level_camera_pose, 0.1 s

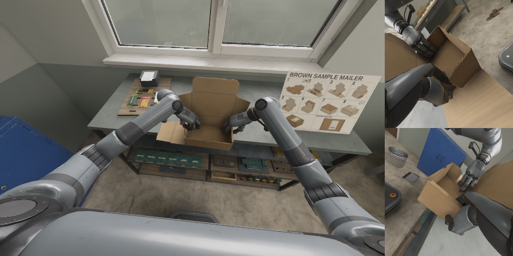R 215 557 407, -1 100 2, -99 -1 14, 4, tips 21 52 116, 26 72 127, 6 72 125, -15 71 127. L -30 561 448, -10 98 16, -98 -12 13, 20, tips 18 -47 120, 25 -62 122, 6 -106 124, -17 -92 121. Base. Head 5 52. Camera 1445, 0 78 62, 100 0 0
R554639352499600502401499514004t500500500i500500500m500500500r500500500 L493640362490598516402488513020t500500500i500500500m500500500r500500500 B500500500 E500500

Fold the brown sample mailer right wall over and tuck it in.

R553644352501600500401501515000t500507496i500497499m500495499r501497498 L492644362486598514402484514005t502488494i499511495m500503502
